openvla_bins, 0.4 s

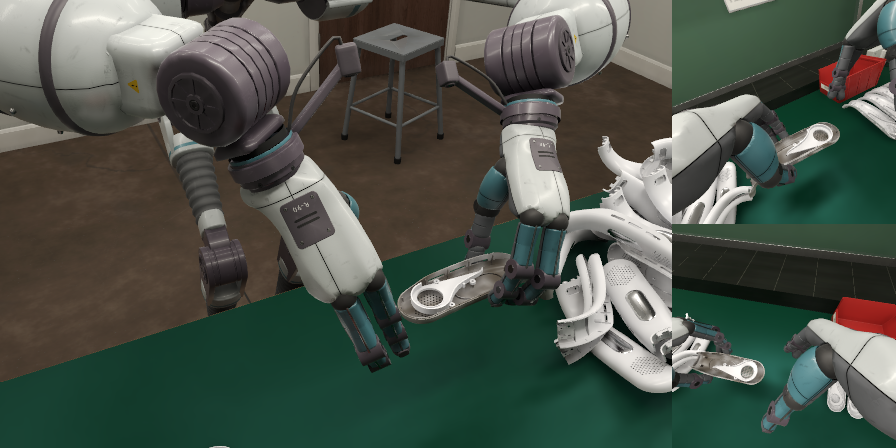R 28 64 652, 26 42 87, 35 80 -49, 116, tips 22 -12 152, 30 125 155, 6 124 155. L 176 56 738, -28 85 44, -31 -51 80, 47, tips 21 -23 153, 30 -92 155, 6 -89 155. Camera 655, 1 -81 -58

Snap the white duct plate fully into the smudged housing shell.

128 129 129 134 131 129 229 128 135 129 128 121 129 128 121 127 128 128 128 128 128 128 69 128 128 128 128 128 128 128 128 128
